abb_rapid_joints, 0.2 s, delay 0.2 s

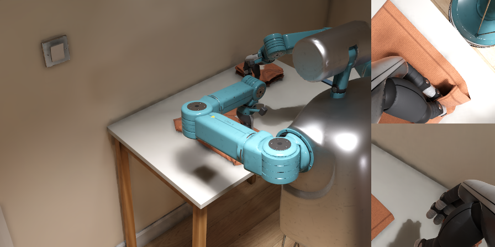R joints 108 44 -92 108 55 -86 86, 598 -210 114, 0 1 -100, 94 -34 0, 36, tips 15 21 124, 21 72 126, 4 73 125. L joints 97 6 -94 94 82 -102 0, 427 61 31, -2 81 -59, -2 59 81, 0, tips 16 -39 125, 22 -51 126, 4 -45 125. Torso joints 181. Base. Camera -419 1008 1097, 60 -52 -60, -66 -75 0
T_ROB_R: MoveAbsJ [107.6,43.5,-91.9,107.6,55.5,-85.9,85.8], vmax, fine, tool0;
T_ROB_R: g_MoveTo 36.4;
T_ROB_R: Set_thumb [15.3,21.1,124.3];
T_ROB_R: Set_index [20.9,72.3,125.7];
T_ROB_R: Set_middle [4.0,72.8,125.5];
T_ROB_L: MoveAbsJ [96.9,5.8,-94.2,93.7,82.1,-102.4,0.1], vmax, fine, tool0;
T_ROB_L: g_MoveTo 0.0;
T_ROB_L: Set_thumb [15.7,-39.3,124.7];
T_ROB_L: Set_index [21.8,-51.0,125.9];
T_ROB_L: Set_middle [3.8,-44.7,124.6];
Set_torso [180.6];
Set_base [0.0,0.0,0.0];

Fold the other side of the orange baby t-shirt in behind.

T_ROB_R: g_MoveTo 36.2;
T_ROB_R: Set_thumb [15.2,21.2,124.3];
T_ROB_R: Set_index [20.8,72.5,125.8];
T_ROB_R: Set_middle [3.9,72.7,125.5];
T_ROB_L: MoveAbsJ [96.4,5.7,-94.1,93.3,81.7,-101.6,-0.2], vmax, fine, tool0;
T_ROB_L: Set_thumb [21.0,-78.7,102.5];
T_ROB_L: Set_index [17.4,-21.9,109.5];
T_ROB_L: Set_middle [5.9,-32.9,117.0];
Set_base [-0.1,-0.1,0.0];
